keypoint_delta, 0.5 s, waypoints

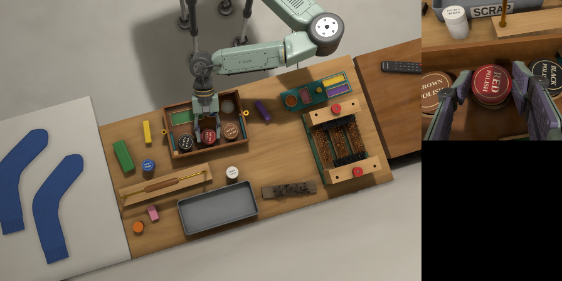R -8 1077 137, 7 62 -78, -100 1 -9, 53. Base. Camera 1923, 0 99 11, 100 0 0

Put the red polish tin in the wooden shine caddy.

R500500500511500501489500499 B500500500
